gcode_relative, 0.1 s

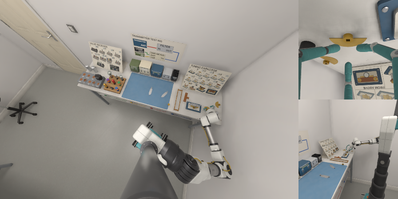R 663 -307 40, 64 -2 -77, 41 85 32, 37, tips 0 -25 200, 22 13 200, -22 13 200. Base. Camera 23 25 1103, 28 23 -93, 61 -79 -1

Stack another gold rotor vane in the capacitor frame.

G91 G1 X0.3 Y-0.3 Z-6.5 A0.0 B0.0 C0.0 S37.9
